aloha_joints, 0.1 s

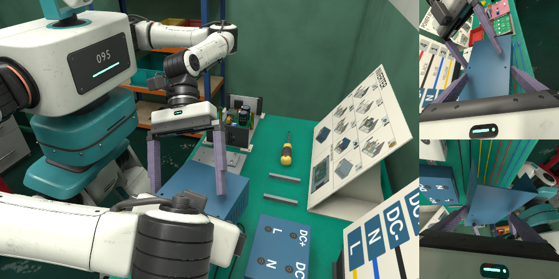R joints 102 49 -106 63 -34 96 -78, 484 -244 193, -30 66 -69, -95 -15 27, 128. L joints 90 10 -86 101 -113 53 10, 453 -192 191, 31 -66 -69, -95 -14 -29, 128. Torso joints 322. Base. Camera 647 -531 579, -32 76 -57, 93 37 -3
[1.568, 0.180, -1.497, 1.767, -1.970, 0.929, 0.173, 1.00, 1.772, 0.851, -1.855, 1.103, -0.598, 1.677, -1.363, 1.00, 0.322, 0.000, 0.000, 0.000]

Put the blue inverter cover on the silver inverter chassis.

[1.582, 0.340, -1.502, 1.883, -1.954, 0.910, 0.142, 1.00, 1.787, 0.808, -1.871, 1.205, -0.555, 1.583, -1.285, 1.00, 0.322, 0.000, 0.000, 0.000]
